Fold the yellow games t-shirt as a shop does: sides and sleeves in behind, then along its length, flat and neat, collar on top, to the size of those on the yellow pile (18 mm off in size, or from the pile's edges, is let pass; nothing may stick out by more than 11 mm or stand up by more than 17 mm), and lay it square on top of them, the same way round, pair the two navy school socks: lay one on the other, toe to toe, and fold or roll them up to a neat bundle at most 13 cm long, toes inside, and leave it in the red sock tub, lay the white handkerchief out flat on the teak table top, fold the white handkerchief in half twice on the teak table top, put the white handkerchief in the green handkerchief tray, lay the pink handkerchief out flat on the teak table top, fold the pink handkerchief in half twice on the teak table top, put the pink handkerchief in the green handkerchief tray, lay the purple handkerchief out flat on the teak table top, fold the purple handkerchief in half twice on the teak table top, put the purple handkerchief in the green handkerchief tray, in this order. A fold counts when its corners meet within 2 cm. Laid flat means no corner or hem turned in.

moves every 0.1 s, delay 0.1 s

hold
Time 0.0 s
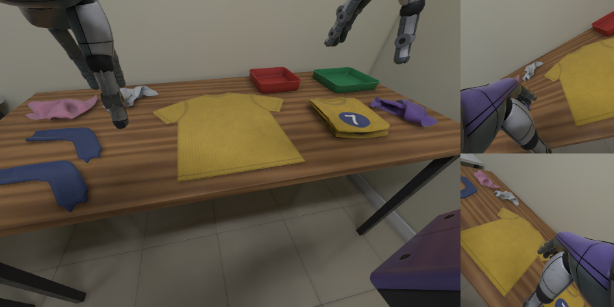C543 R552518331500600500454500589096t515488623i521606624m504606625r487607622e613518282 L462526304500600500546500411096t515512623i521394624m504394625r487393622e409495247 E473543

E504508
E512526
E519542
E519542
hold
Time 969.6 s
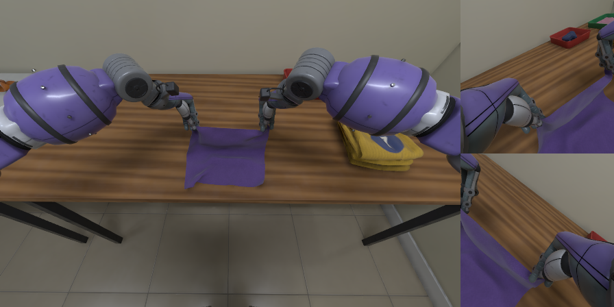C552 R524594349493599488480510597000t508555621i520538620m501558630r487547622e593546286 L472594349526595484479490403000t513452624i522449626m503451626r487453622e400551280 E500552

R500509521499500500500 L500509521
R500510523499500499500 L500511523499500501500
R500512524498500499500 L500513524498500502500
R500515525498500499500 L500515525498500503500
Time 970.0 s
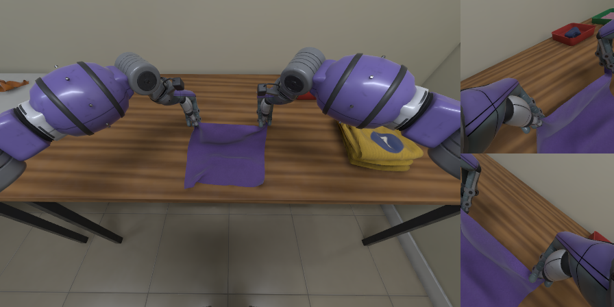C552 R524598357494599486480513597000t508555621i520538620m501558630r487547622e587547289 L472598358525595482479487403000t513452624i522449626m503451626r487453622e407552285 E500552

R501517525498500499500 L501517525498500503500e524499515
R500519524498500499500 L500519524499500503500e526499515
R500520523498500498500 L500520523499500504500
R500520520 L500520521499500504500
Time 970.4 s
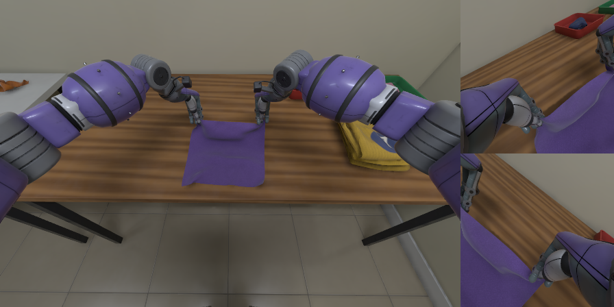C552 R524605368495598482480517596000t508555621i520538620m501558630r487547622e578549294 L472605368521595478479483404000t513451624i522449626m503451626r487453622e417552291 E500552

R501520518499500499500 L501520518499500504500
R501519515499500499500 L501518515499500503500
R499517513499500498500 L501517513499500503500
R499515511499500498500 L500515511500501503500
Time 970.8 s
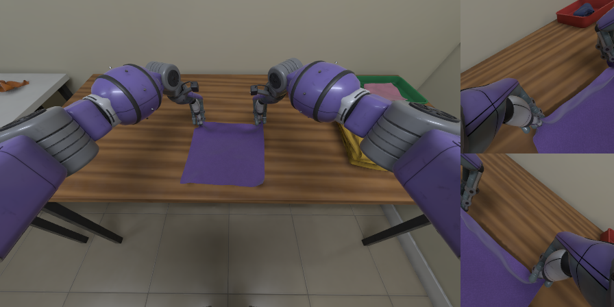C552 R524613376497598479480520596000t508555621i520538620m501558630r487547622e566551297 L472614376517595475479479404000t513451624i522449626m503451626r487453622e431553296 E500552

R500513509 L500513509500501503500
R500512507 L500511507
R500510505499500499500 L501509505500500502500
L500506502
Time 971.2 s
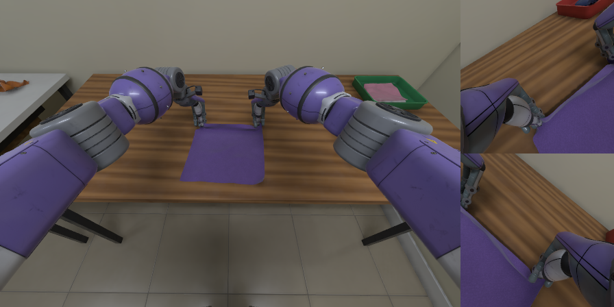C552 R524619379498597478480521596000t508555621i520538620m501558630r487547622e556552299 L472619380513596474479477405000t513451624i522449626m503451626r487453622e443552298 E500552

hold
R500500500
hold
hold
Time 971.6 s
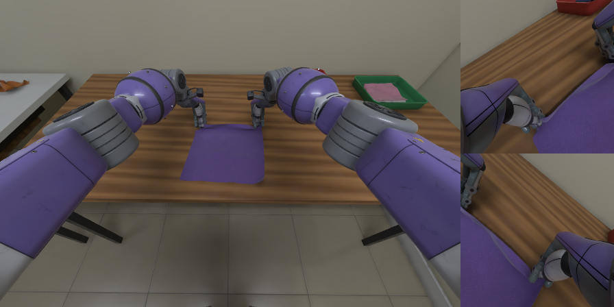C552 R524621380499597477480522595000t508555621i520538620m501558630r487547622e552552299 L472621380512596474479477405000t513451624i522449626m503451626r487453622e446552299 E500552

hold
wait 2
R501500501505500501500 L500500501505500501500
R501499501510500502500t512526485i499491495m504479489r500503500 L500500502510500501500t507466480i496523488m502511493r500498500
R501500501511501502500t509504497i501507501m503492494r500508500 L500500501511500500500t504490494i498508496m501500497r500492500
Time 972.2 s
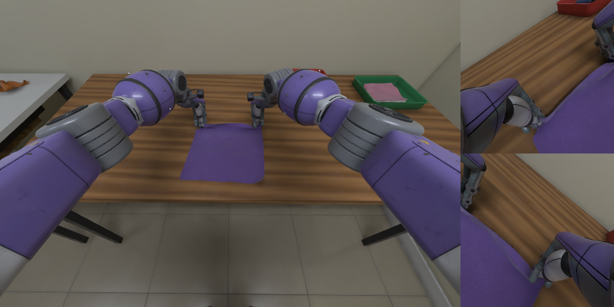C552 R524621380498598482480517596000t507555621i520538620m501558630r487547622e555553298 L472621381511597479479482404000t513451624i522449626m503451626r487453622e443553298 E500552

R499499501510500502500t508493503i501510504m503491495r500503500 L502498501510500499500t502501500i499504499m501501499r500497500
R499499501509500502500t507483504i501516505m503497496r500507500 L501500501509500500500t501511501i499496500m500496499r500494500
R500500501508500502500t507482504i501512504m502494495r500502500e515501496 L501500501509500500500i498500499m500498500r500499500
R500500502507500502500t508476504i501514503m502500495r500508500 L501499501508500499500t501516500i498493498m500491499r500493500
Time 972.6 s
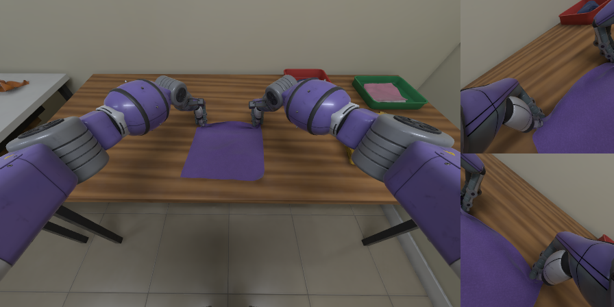C552 R524620381496600496480503598000t510550621i521546623m503557628r487553621e566556295 L472620382511599494479496402000t514454623i522447626m504448625r487447622e432557295 E500552

R500499502507500502500t509481504i500508502m501497496r500502500 L500498501508500499500t502511501i499496498m500496500r500499500
R500500501507500501500t510477503i500514503m500504497r500506500 L500499502508500500500t503514501i499489497m501491500r500495500e489501496
R499499501507500501500t500496500i500506500m499504501 L501500501507500500500t501505500i500493499m500495500r500496500
R499499502505500501500t497498499i500510500m499510502r500509500 L501499502t499505500i500492501m500492500r500490500
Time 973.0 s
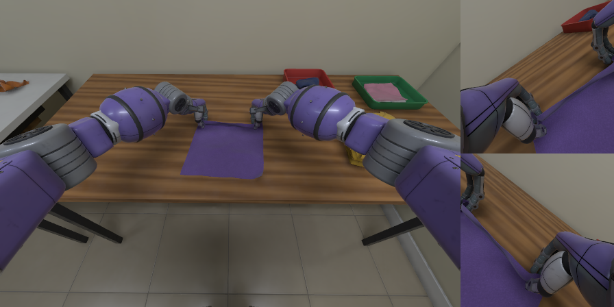C552 R523620383494600507480492598016t520526625i521558625m505557623r487559621e570557294 L472620383512599505479508402015t516469624i521440624m504440625r487442622e427559292 E500552

R500499503t496497499i500511500m500512502r500511500 L500500503t499507500i500492501m500491500r500490500
R501500504t498496500 L499500505t499506500i500493501r500490500
R502501506 L498501505
R502502506 L497501506501501500500
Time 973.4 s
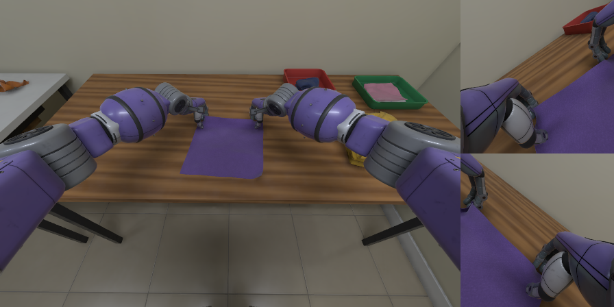C552 R524620384493599510480489597031t516524624i521569625m504570625r487570621e571557293 L472620384512599507479510403031t515476624i521430625m504431625r487430622e427559292 E500552

R503502507 L496502506
R503502508 L495502507
R503502508 L496502507
R503502506 L497502506
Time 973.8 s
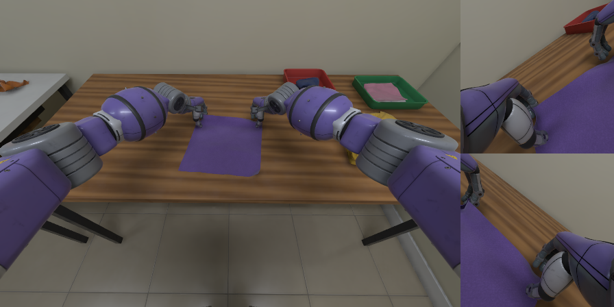C552 R525620387493599510480489597032t515523625i521570625m504571625r487571621e568557294 L470621387512599508479510403032t515477624i521429625m504430625r487429622e429558293 E500552

R502502505 L497502505
R501501503
hold
hold
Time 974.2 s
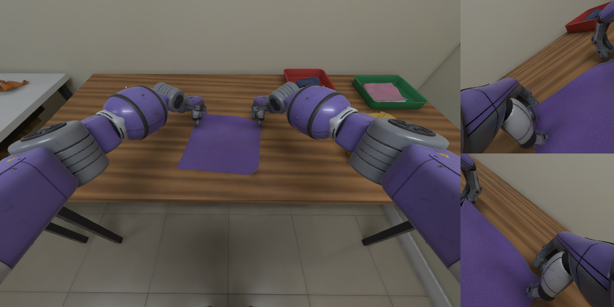C552 R526621389493599510480489597032t515523625i521570625m504571625r487571621e565557295 L470621389512599508479510403032t515477624i521429625m504430625r487429622e431558294 E500552

R500500502r500501500 L500501500501499503500m500499500
R501500503t500499500i500501500m500501500 L500502499503499505500
R501500504502500500500 L501503499503499503500
R501500505i500502500m500501500r500501500 L500504499503500501500t500503500i500497500m500497500r500497500
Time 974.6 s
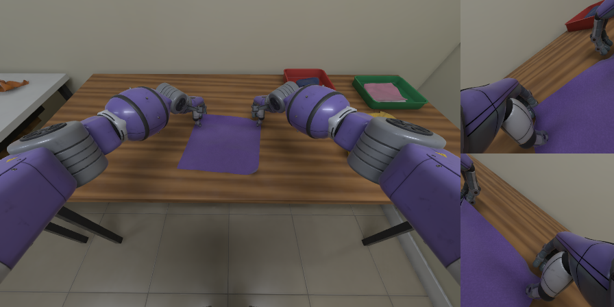C552 R526621390493599510480489597033t515523625i521571625m504571625r487571621e564557295 L469622389508599511479512403032t515477624i521429625m504429625r487429622e431558294 E500552

R500500505503500499500 L501502500502500499500
R501499506503500499500t500498500m500501500r500502500 L500501501502500499500t500503500i500497500m500497500r500497500
R502500506503500500500i500501500 L500501502502500500500t500505500i500496500m500496500r500497500
R502500506503500500500i500501500m500502500 L501500503502500500500t501505500i500497500m500497500
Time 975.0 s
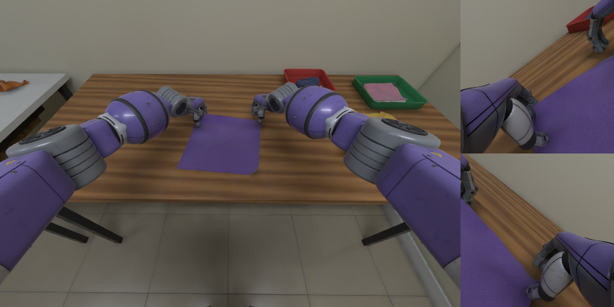C552 R526621392494599514480485597036t515521625i521572625m504572625r487573621e563557296 L470622389508599514479515403038t515479624i521426625m504426625r487426622e430560293 E500552

R502501506503500499500i500501500 L501500503503500499500t500509500i500495500m500495500r500495500
R501500507503500499500t500499500i500501500m500502500r500501500 L500500503503500499500t501506501i500498500m500498500r500497500
R501500506503500500500i500501500 L500500503502500500500t501510500i500495500m500495500r500494500
R501499506503500500500t500498500i500501500r500502500 L501500503502500500500t500507500i500498500m500498500r500497500
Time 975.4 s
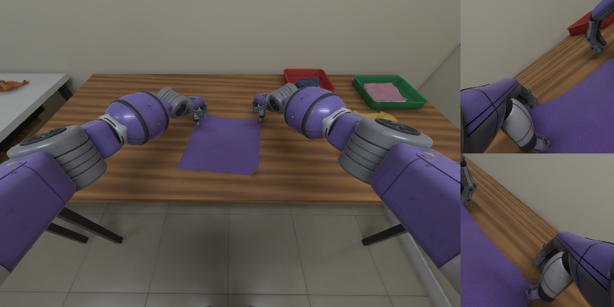C552 R527621395494598518480481596038t515520625i521573625m504574625r487574621e561558296 L470622390509598517479519404049t515485624i521422625m504422625r487421622e430560293 E500552

R502500506503500499500i500501500 L501500503503500499500t500511500i500494500m500494500r500494500
R501500505i500501500m500501500 L500500503t500507500i500497500m500497500r500498500
R501500504502501500500i500501500 L500501502t501510500i500494500m500494500r500495500
R501500504502501500500 L501501502501500500500
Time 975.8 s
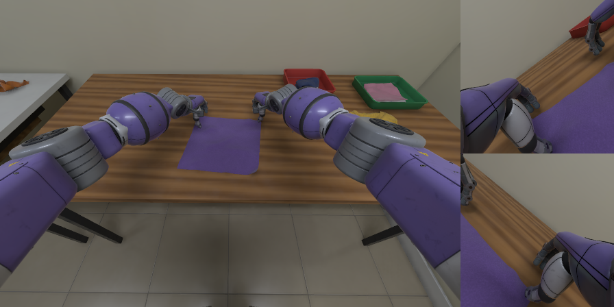C552 R527621397495597522480478595041t515519625i521575625m504575625r487576622e558558296 L470621392510597520480522405062t515493624i521416625m504416625r487416622e431560293 E500552

R501500503
hold
Lt500503500
Lt500502500
Lt500499500
R500497500 L499499500t500496500i500502500m500501500r500504500
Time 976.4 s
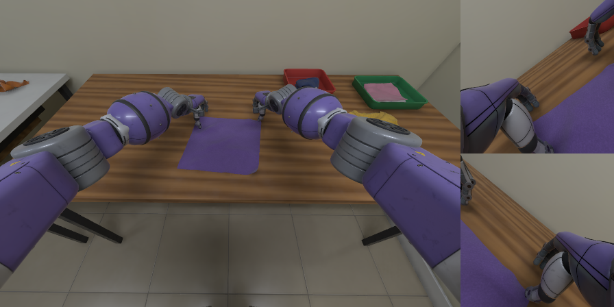C552 R528621398495597523481476595042t515519625i521575625m504575625r487576622e557558296 L471621392510597521479522405070t515498624i521413625m504413625r487413622e431560293 E500552

R500494500t500499500 L499495500t500488500i500506500m500503500r500505500
R500492500 L500491500t500497500i500501500m500501500r500499500
R500491499i500501500r500501500 L501490500t500493500i500504500m500503500r500503500
R500489499 L500490499t500503500i500497500m500499500r500497500
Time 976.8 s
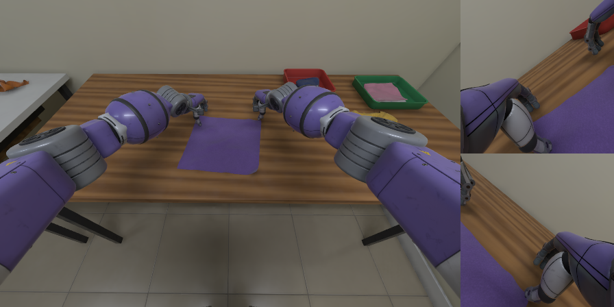C552 R528619398495597523480476595042t515518625i521575625m504575625r487576622e559557296 L470619392510597521479522405059t515490624i521417625m504415625r487416622e430560293 E500552

R500489499m500501500 L499489498t500501500i500498500m500499500r500499500
R501489498 L500489498m500499500
R500489496t500499500i500501500r500501500 L500489497i500501500m500501500
R500489494498499500500 L499489495498499501500i500501500e491491500
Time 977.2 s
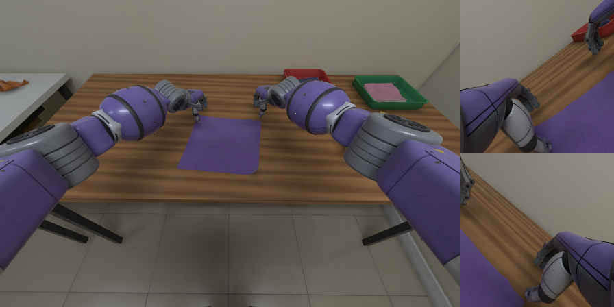C552 R528614398495597523481476595043t515518625i521576625m504576625r487577621e563556296 L470614391510597521479523405062t515491624i521415625m504414625r487414622e427558293 E500552

R500490490497499499500t500498500i500501500m500501500e514491499 L496489491497499502500t500499500r500501500
R500489481495499499500e522491497 L492488483496499502500t500495500i500502500m500501500
R500488473494498499500i500501500m500502500r500501500e529493493 L487489475495499502500t500498500m500502500r500502500
R499489465494498499500t500499500i500501500e532495490 L484489469495498502500t500494500i500504500m500502500
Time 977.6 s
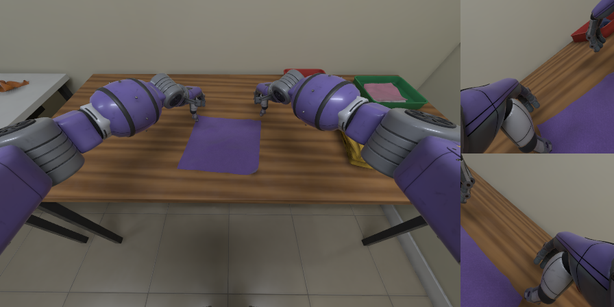C552 R528609393496598520479480596046t515516625i521577625m504577625r487577621e570553295 L469610387507598518480519404060t515490624i521416625m504415625r487415622e421555292 E500552

R498489459494498499500t500499500i500502500r500502500 L482488464495498502500t500501500i500501500r500502500
R498491456494498498500t500499500 L482490460494498503500t500501500
R497494456493498498500t500499500m500501500 L483493460494499503500t500501500m500501500
R496496461493498499500t500499500 L488496464494499502500r500501500
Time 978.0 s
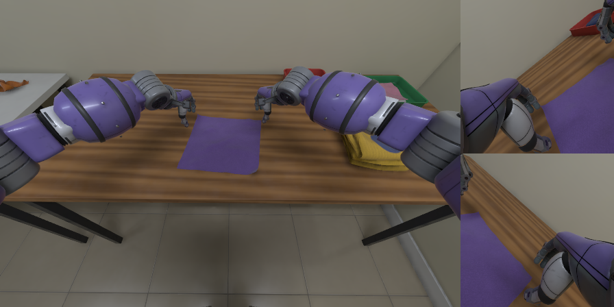C552 R527605376498599512476488596048t515515625i521579625m504578625r487579621e583551290 L461605372503599511483512402055t515488625i521418625m504417625r487417622e407553285 E500552

R495499466494498499500 L492499468494498502500m500500501
R494501470495497499500e510496494 L495501471495498501500t500495500i500503500m500501500r500501500
R494502473496497499500 L496502473496499501500t500499500i500502500m500502500r500501500
R493502475496497499500 L497503475496499501500t500495500i500503500
